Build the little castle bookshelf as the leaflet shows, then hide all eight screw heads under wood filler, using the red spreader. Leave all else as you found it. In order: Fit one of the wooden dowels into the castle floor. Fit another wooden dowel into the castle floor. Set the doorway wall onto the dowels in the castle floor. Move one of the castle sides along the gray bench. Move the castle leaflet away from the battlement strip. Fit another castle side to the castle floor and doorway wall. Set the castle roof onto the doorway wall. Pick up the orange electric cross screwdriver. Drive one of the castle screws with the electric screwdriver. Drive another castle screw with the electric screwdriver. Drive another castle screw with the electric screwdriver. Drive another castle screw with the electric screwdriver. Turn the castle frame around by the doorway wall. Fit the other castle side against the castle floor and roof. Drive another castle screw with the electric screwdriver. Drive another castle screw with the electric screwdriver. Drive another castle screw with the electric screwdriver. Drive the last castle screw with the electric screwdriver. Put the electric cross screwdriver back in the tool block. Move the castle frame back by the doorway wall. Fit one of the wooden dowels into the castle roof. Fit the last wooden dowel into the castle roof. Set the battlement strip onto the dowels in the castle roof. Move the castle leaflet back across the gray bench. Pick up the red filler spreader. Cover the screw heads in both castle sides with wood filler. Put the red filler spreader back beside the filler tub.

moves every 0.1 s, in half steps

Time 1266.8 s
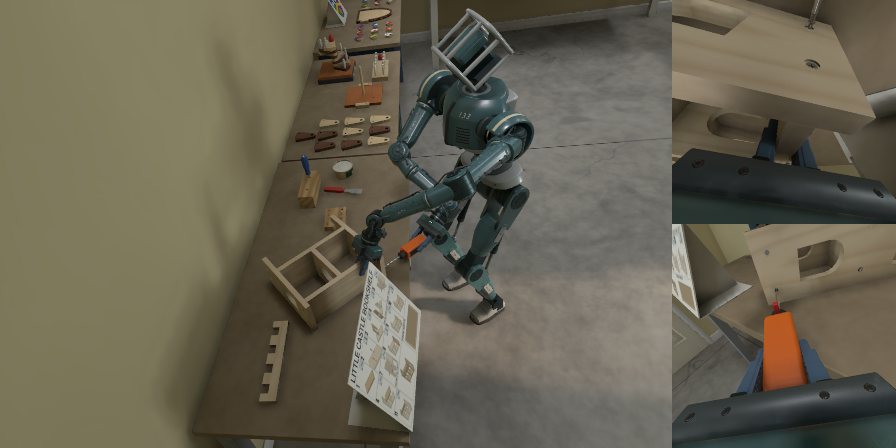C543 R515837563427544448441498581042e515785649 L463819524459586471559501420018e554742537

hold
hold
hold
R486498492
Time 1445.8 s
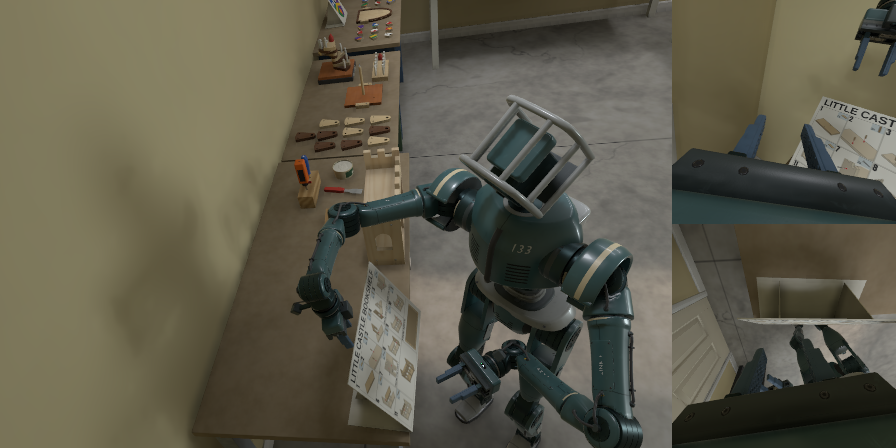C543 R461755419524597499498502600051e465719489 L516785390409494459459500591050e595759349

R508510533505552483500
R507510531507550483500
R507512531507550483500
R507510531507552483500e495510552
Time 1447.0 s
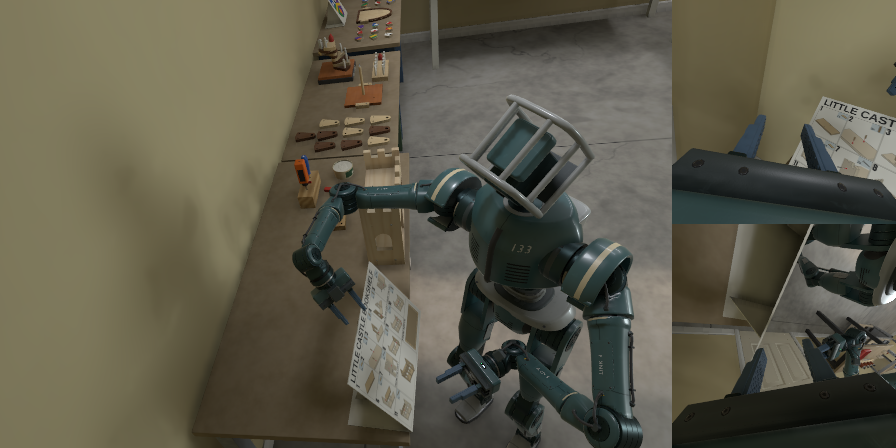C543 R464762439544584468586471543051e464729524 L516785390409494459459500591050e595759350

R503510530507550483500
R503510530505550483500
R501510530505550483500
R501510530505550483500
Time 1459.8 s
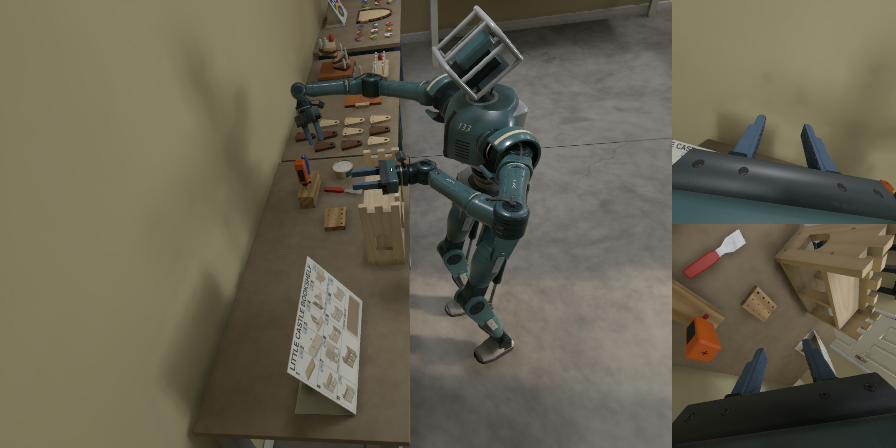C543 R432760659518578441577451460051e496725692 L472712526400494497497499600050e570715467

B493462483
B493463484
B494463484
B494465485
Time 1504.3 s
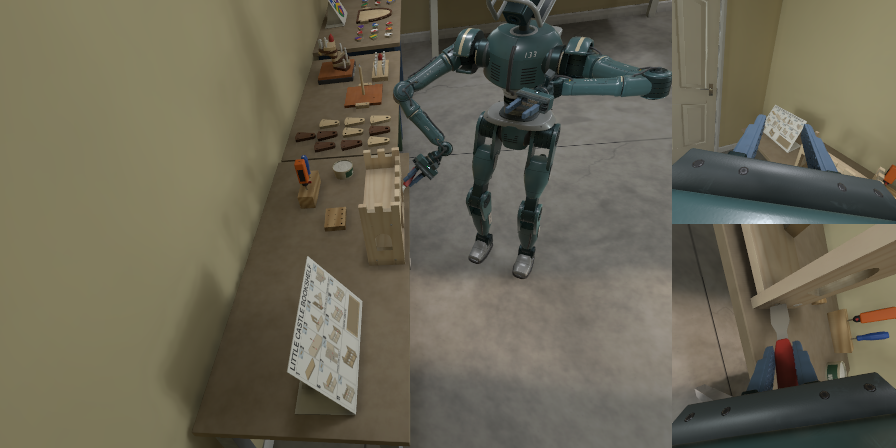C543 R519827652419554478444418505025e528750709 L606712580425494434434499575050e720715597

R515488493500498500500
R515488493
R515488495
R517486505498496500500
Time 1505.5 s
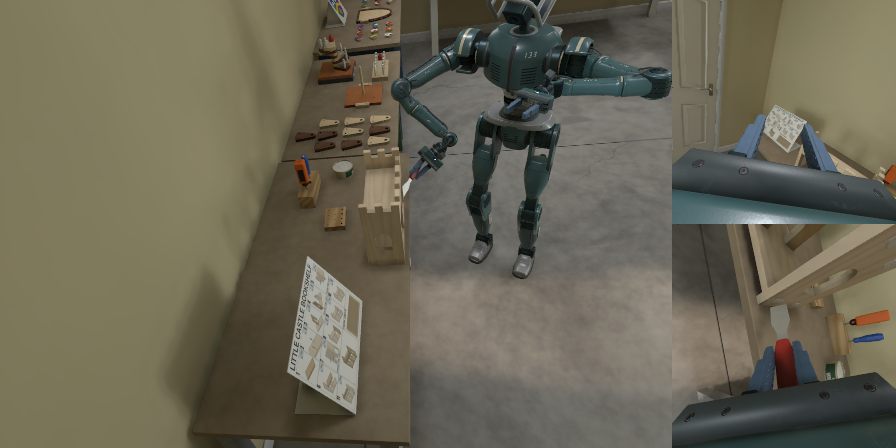C543 R526823658421552469444417504025e526748713 L606712580425494434434499575050e720715597

R487494508 L500480500
R475488518 L500462500
R457480532e482484564 L500454502
R440472543e480476587 L500456502
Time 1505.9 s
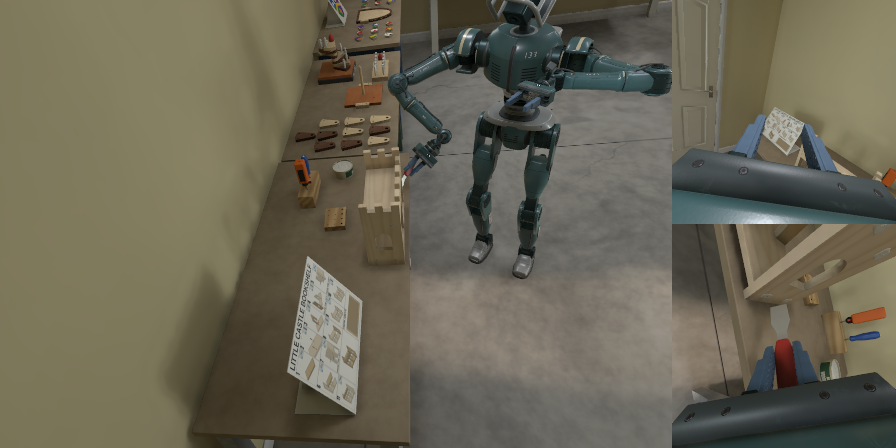C543 R519820662421553469444418505025e523746720 L606705580425494434434499575050e720712598

R431466548 L500472502
R435466546e491470591 L500490500
R449476535e498482571 L500500498
R468484524e500486547
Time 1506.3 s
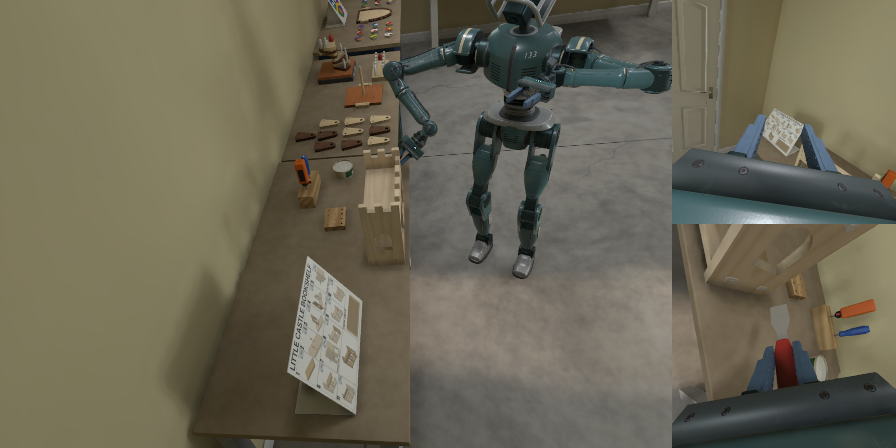C543 R507814671421552469444418505025e521740739 L606702580425494435434499575050e720711598

R484492511
R494496503
hold
hold
hold
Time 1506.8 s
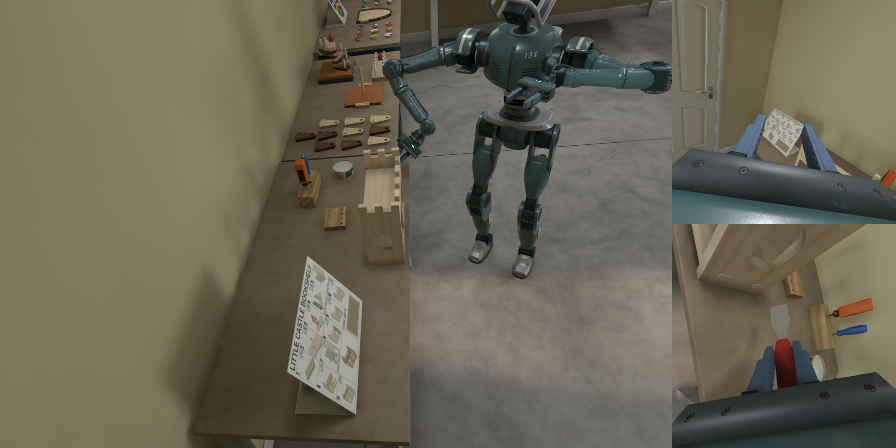C543 R506813672421552469444418505025e521739741 L606702580425494434434499575050e720711598

B501501499
B501502498
B501503497
B501505495
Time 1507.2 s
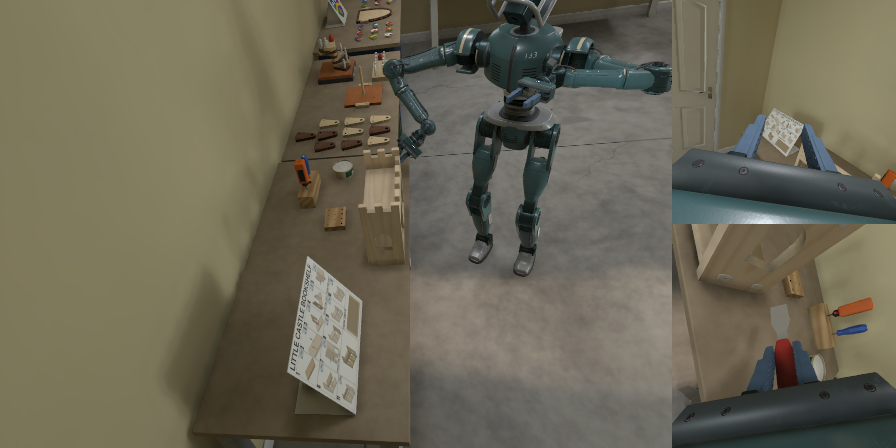C543 R506813672421552469444418505025e522739741 L606702580424494435435499576050e720711597

B501506494
B502508492
B502509491
B502510490
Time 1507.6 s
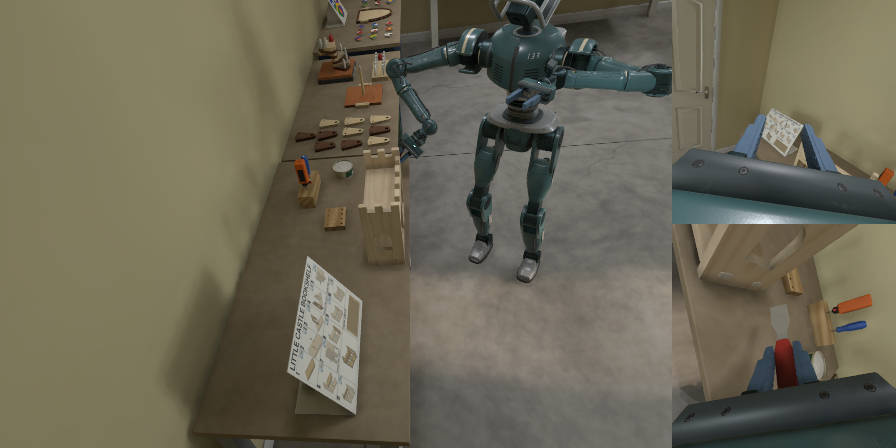C543 R508813673420552471444418506025e525739742 L605702578423494437437499577050e719711593

B503511489
B503513487
B503515485
B504516484
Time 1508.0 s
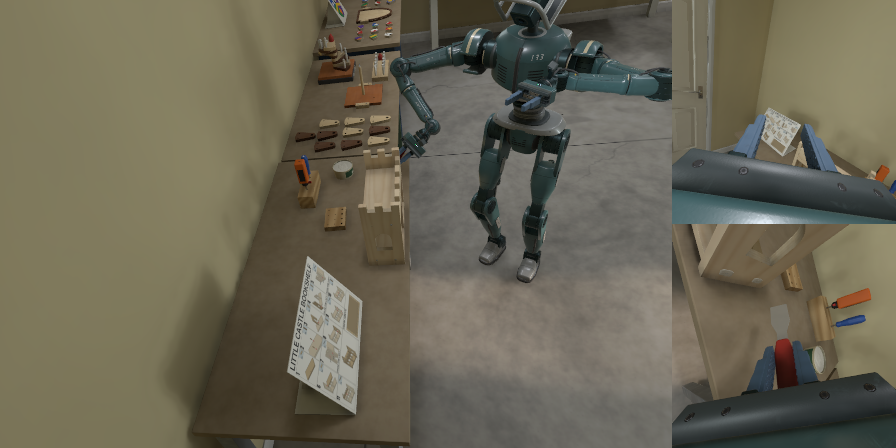C543 R510813674419552475444418509025e530739742 L604702576420494440440499580050e719711586

B504517483
B504518482
B505520480
B505521479
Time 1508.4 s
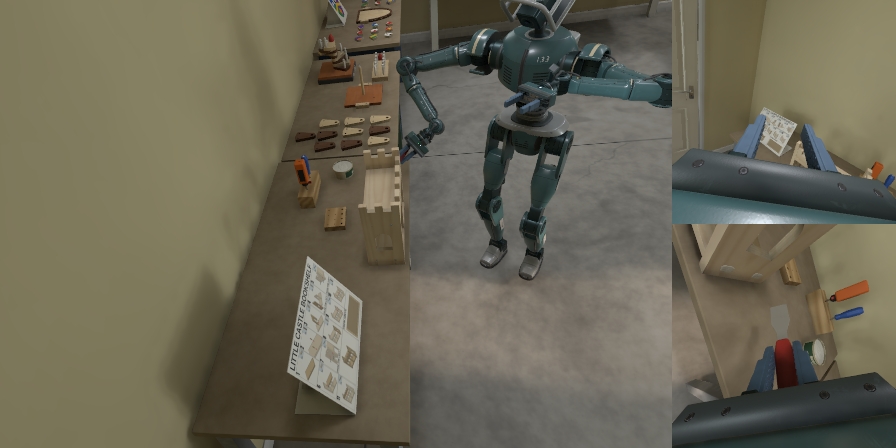C543 R514813676417552479445418512025e537739743 L602702573417494445445499583050e717711577

B505522478
B506523477
B506524476
B506525475
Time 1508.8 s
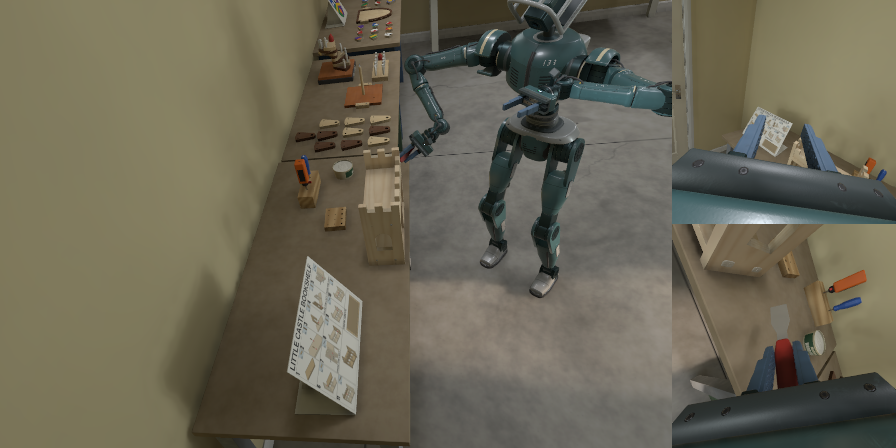C543 R518813678416552485446418516025e546739743 L599702568413494451451499587050e714711565

B506526473
B507528472
B507529471
B508530471
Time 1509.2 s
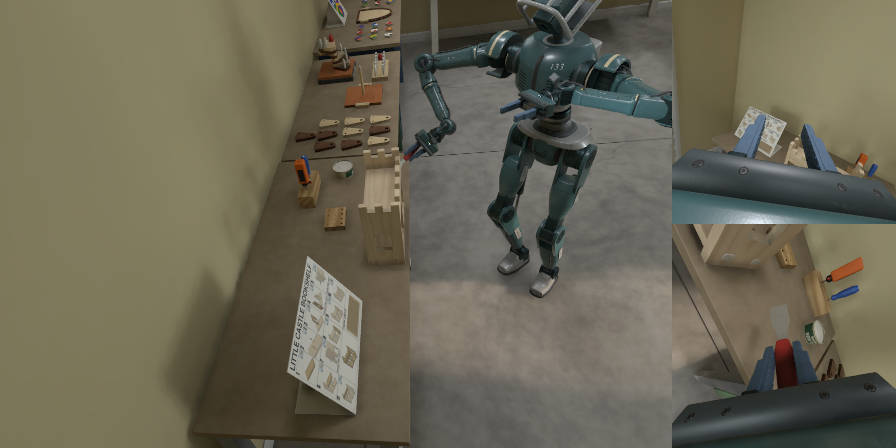C543 R524813680415552492447418520025e557739743 L595702564409494458458499591050e710711551

B508531469
B508531468
B508532468
B508533467
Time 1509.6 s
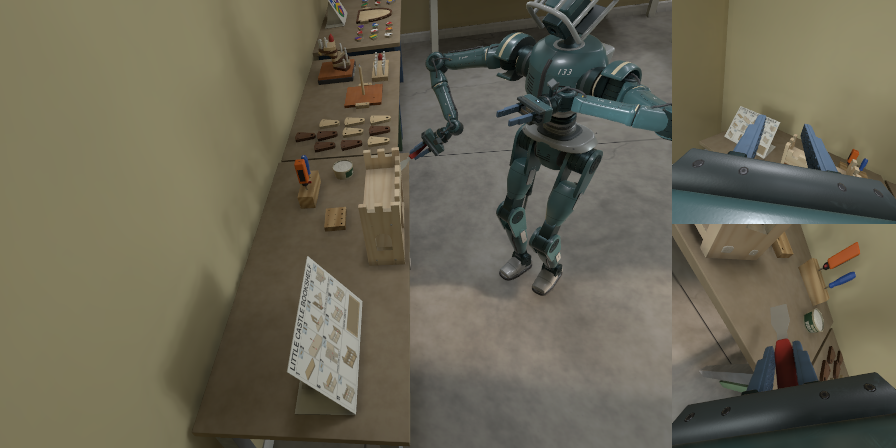C543 R531813682415552500449418525025e569739741 L590702559406494467467499594050e703711535

B509534466
B509535465
B509536464
B509536463
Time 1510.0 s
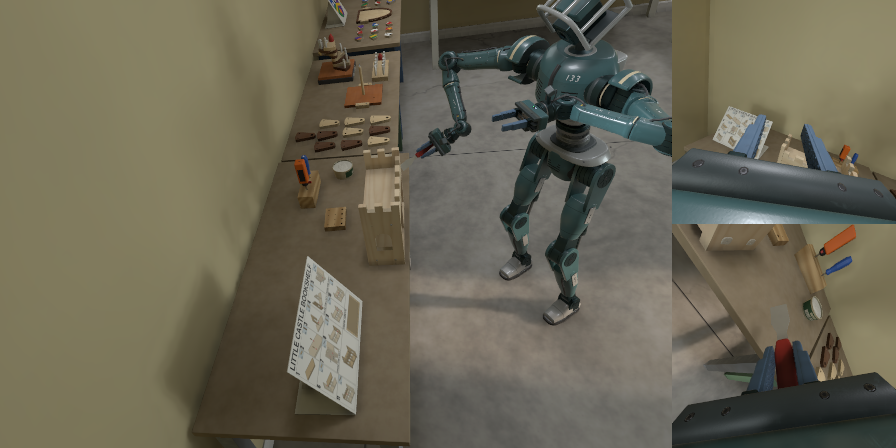C543 R539813683415552509452418530025e583739737 L585702555403494477477499597050e695711519

B510537463
B510538462
B510538462
B510538461
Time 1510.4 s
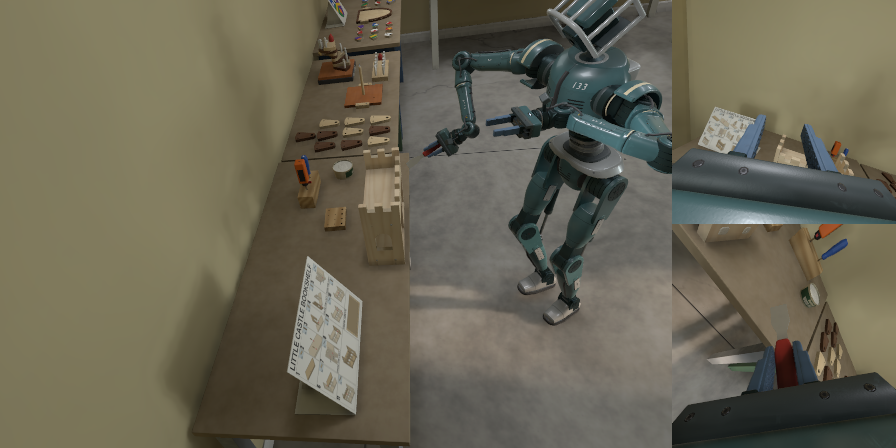C543 R547813683417552519456418536025e597739732 L578702550401494488488499599050e683711503

B510539461
B510539460
B510540460
B510540459
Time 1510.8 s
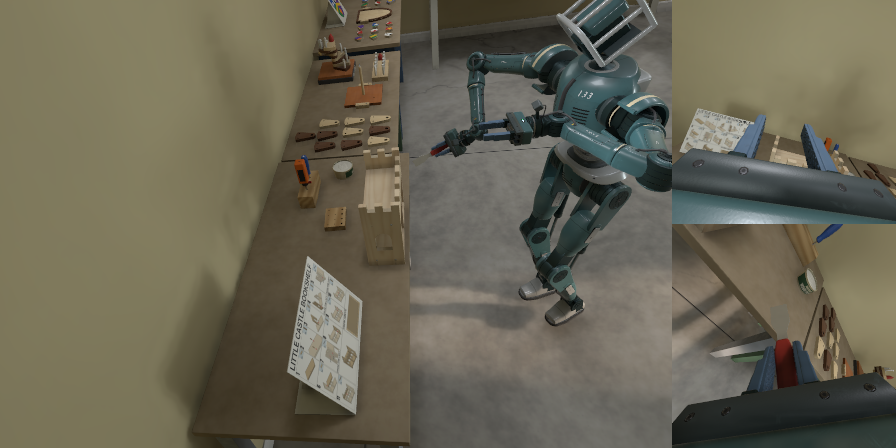C543 R555813682420552529461418541025e611739725 L571702547400494500500499600050e670711487

B511541459
B511541459
B511541459
B511541458
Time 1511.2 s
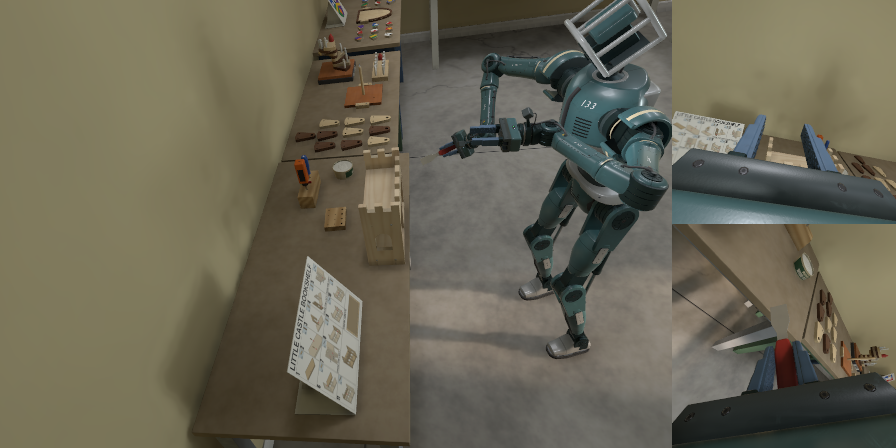C543 R564813680424552539466418545025e624739716 L562702544401494513513499599050e653711472

B511541458
B510542458
B510542458
B511542458
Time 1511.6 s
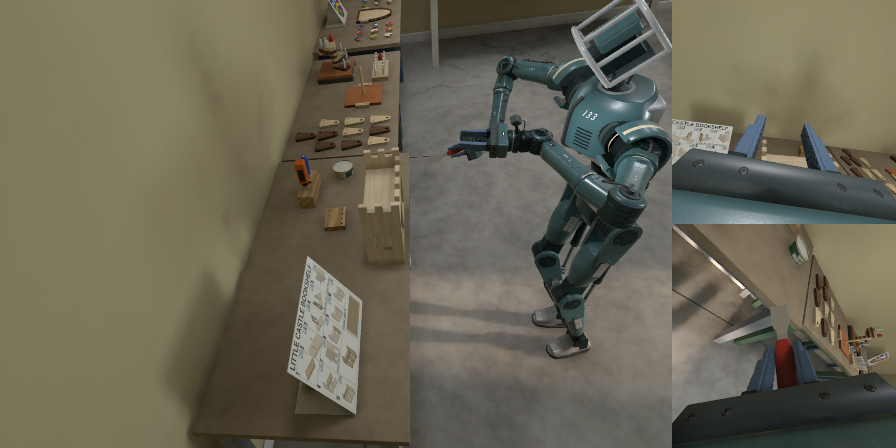C543 R573813677429552548472417549025e637739705 L554702542403494525525499597050e635711460

B511541459
B511541459
B511541459
B511542458
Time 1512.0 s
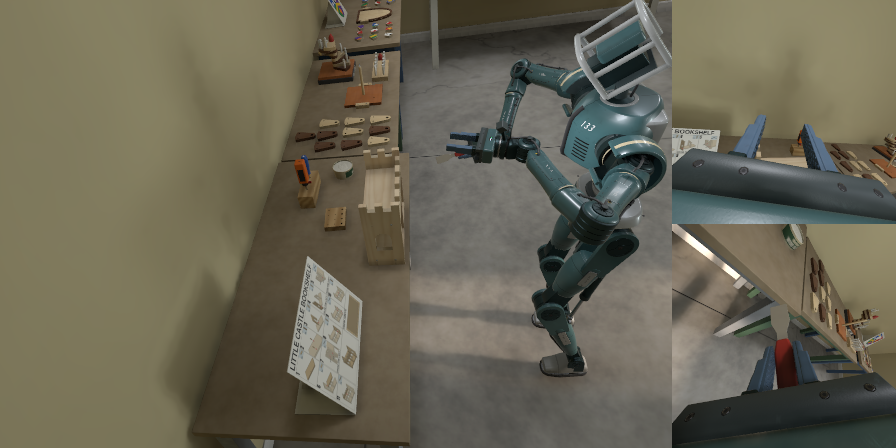C543 R581813673436552556478418552025e648739693 L545702542407494537537499593050e615711450

B510541459
B510540459
B511540460
B511540460
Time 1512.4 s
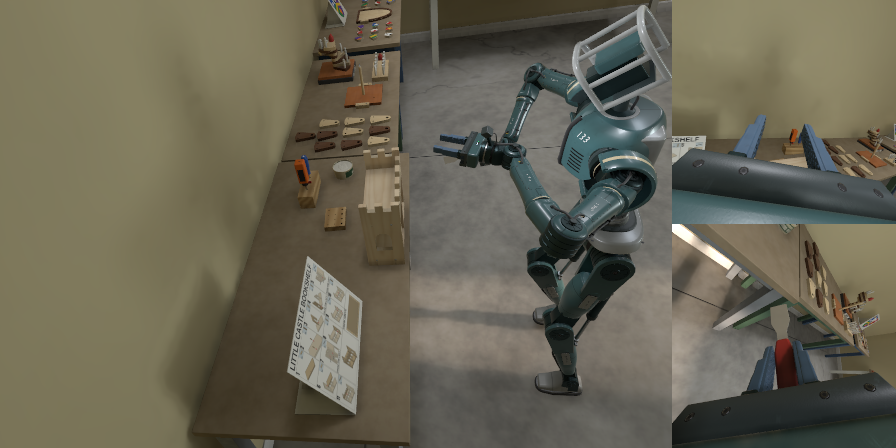C543 R588813668443552563485418555025e657739679 L537702542412494548548499588050e595711442

B510540460
B510539461
B510538461
B510537462
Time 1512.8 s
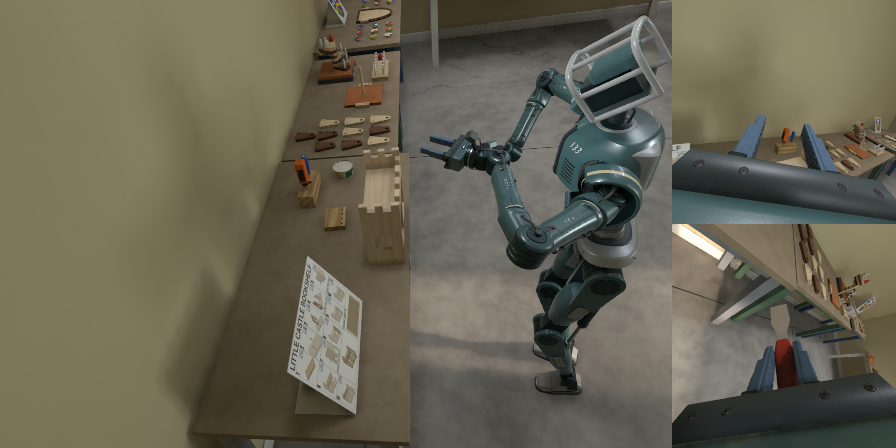C543 R594813662451552570491418556025e664739665 L529702543419494558558499581050e575711437

B509537463
B509536464
B509536464
B509535464
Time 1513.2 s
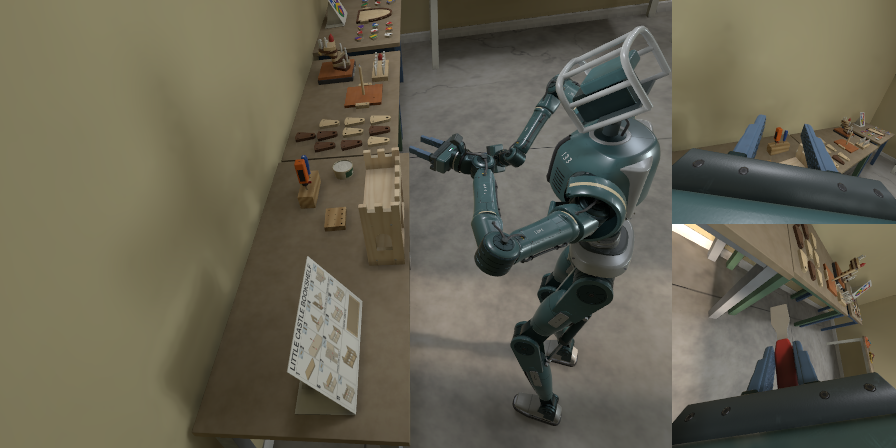C543 R600813657459552575497418556025e670739652 L521702545425494566567499575050e556711435

B509535465
B509534466
B508533467
B508532468
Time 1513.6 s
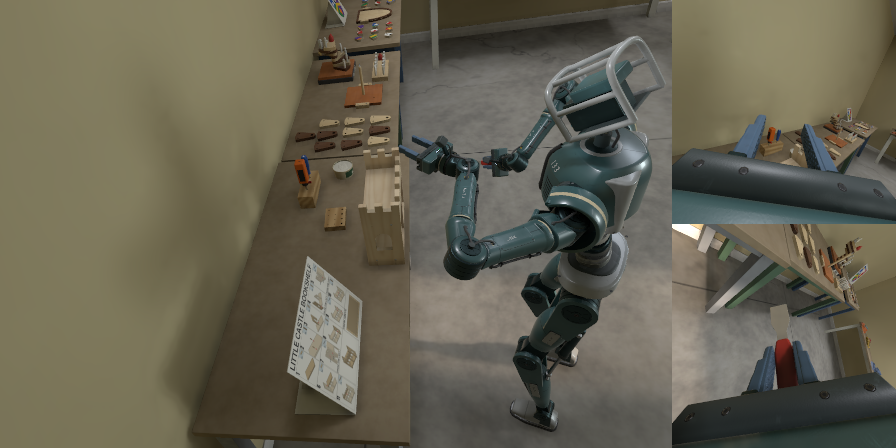C543 R604813651467552578503418556025e673739639 L515702548433494574574499568050e537711435

B508531469
B508529470
B507529471
B507528472
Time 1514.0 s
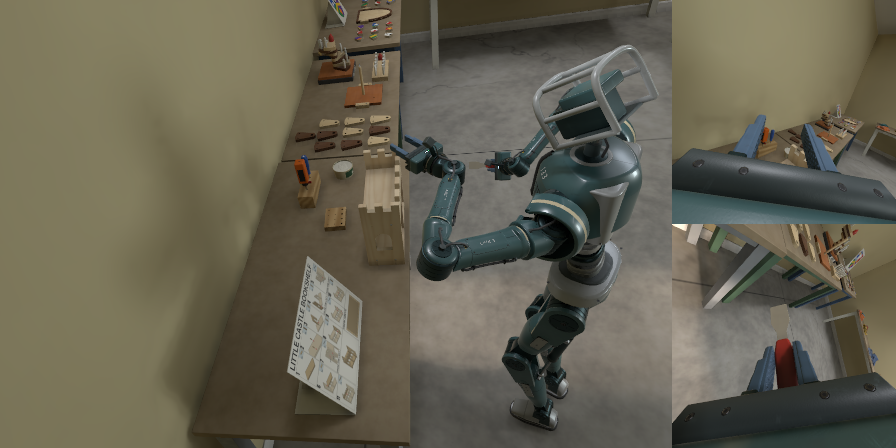C543 R607813645474552581508418556025e675739627 L509702551439494579579499561050e521711436

B506527473
B506526474
B506524476
B506523477
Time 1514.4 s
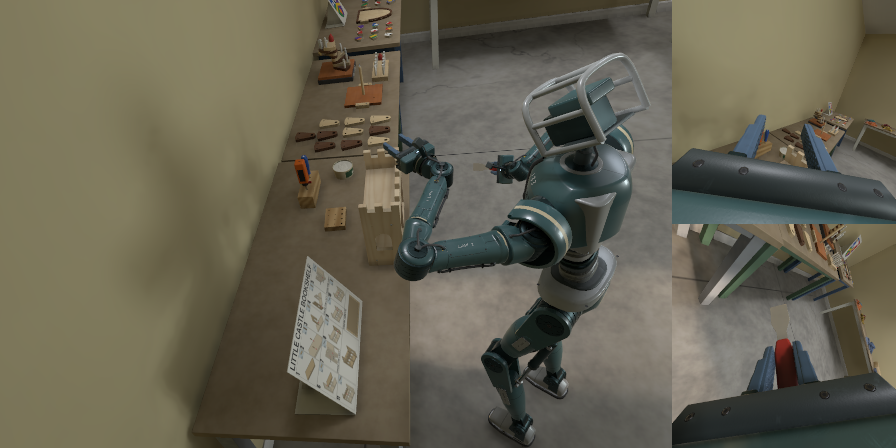C543 R610813640480552583512417555025e676739616 L505702553446494584584499554050e508711438

B506522477
B505521478
B504520480
B504519482
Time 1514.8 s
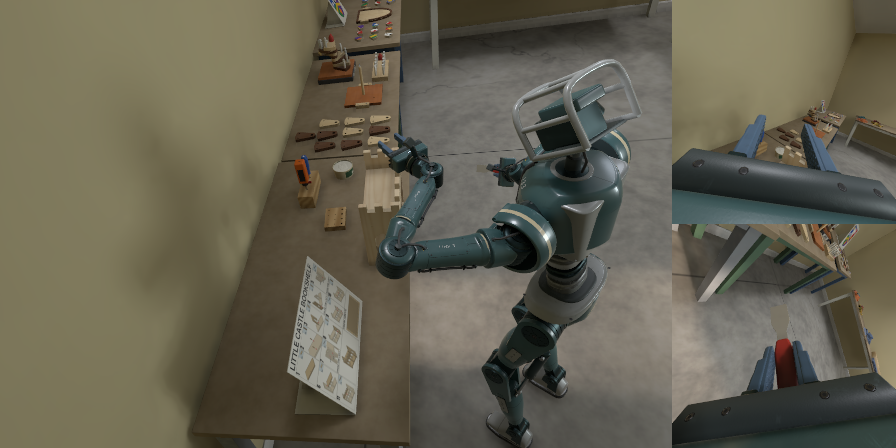C543 R611813636486552584516418554025e676739608 L501702556451494587587499549050e497711441

B504518483
B504516484
B504515485
B503513487
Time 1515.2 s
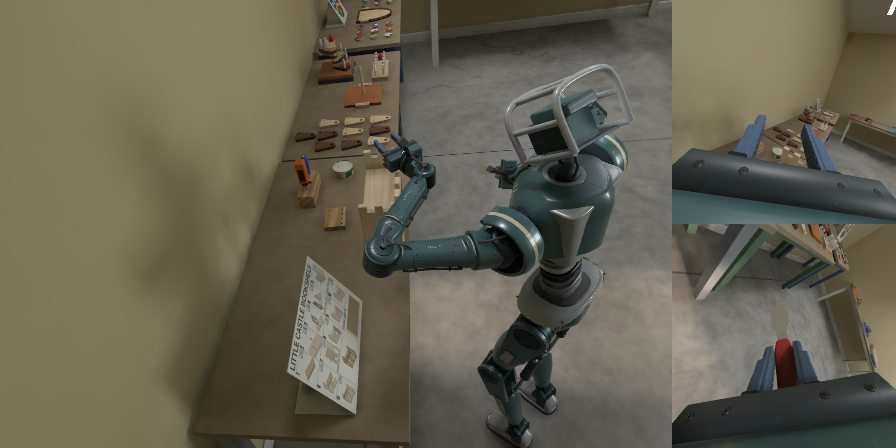C543 R612813633490552584518418553025e676739601 L499702558455494589589499545050e488711443

B503512488
B502511489
B502510490
B502508492
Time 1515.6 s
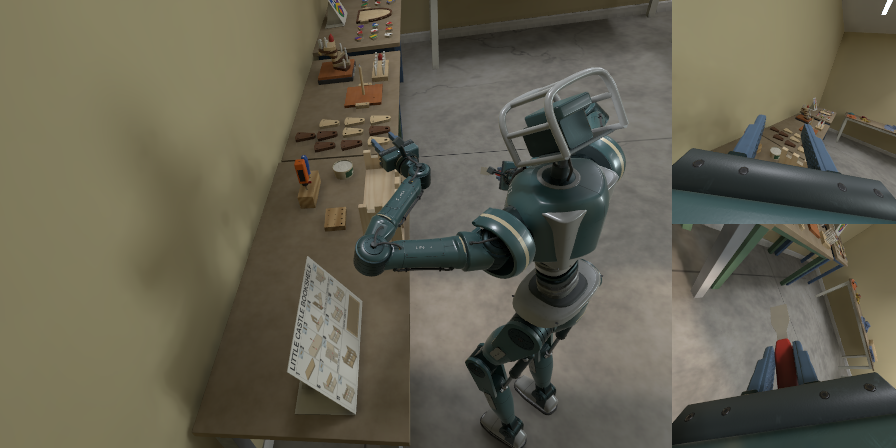C543 R613813631492552585520418553025e675739597 L497702559458494591591499542050e483711445

B502506494
B501505495
B501504496
hold
